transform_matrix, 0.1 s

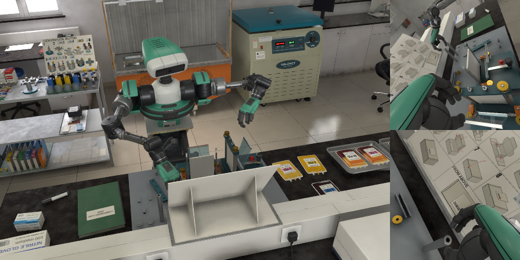R 686 -67 195, 0 1 -100, 86 50 0, 35, tips 15 22 124, 24 72 125, 7 72 125, -10 40 66, -21 39 59. L 428 343 314, 0 0 -100, -50 86 0, 24, tips 15 -27 124, 23 -66 126, 7 -67 125, -10 -40 66, -22 -39 59. Base. Camera 1816 -171 1187, -84 15 -52, 21 98 -4
right matrix: -0.503 0.864 -0.004 0.686 0.864 0.503 0.005 -0.067 0.007 -0.001 -1.000 0.195; gripper: 0.035; thumb: 0.015 0.022 0.124; index: 0.024 0.072 0.125; middle: 0.007 0.072 0.125; ring: -0.010 0.040 0.066; little: -0.021 0.039 0.059
left matrix: -0.864 -0.504 0.002 0.428 -0.504 0.864 0.002 0.343 -0.002 0.001 -1.000 0.314; gripper: 0.024; thumb: 0.015 -0.027 0.124; index: 0.023 -0.066 0.126; middle: 0.007 -0.067 0.125; ring: -0.010 -0.040 0.066; little: -0.022 -0.039 0.059
base: 0.000 0.000 0.000

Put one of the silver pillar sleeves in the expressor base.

right matrix: -0.496 0.868 0.004 0.686 0.868 0.496 0.007 -0.068 0.004 0.007 -1.000 0.181; gripper: 0.036
left matrix: -0.863 -0.505 0.001 0.428 -0.505 0.863 0.002 0.343 -0.002 0.001 -1.000 0.314; thumb: 0.015 -0.028 0.124; middle: 0.007 -0.066 0.125; little: -0.021 -0.039 0.059
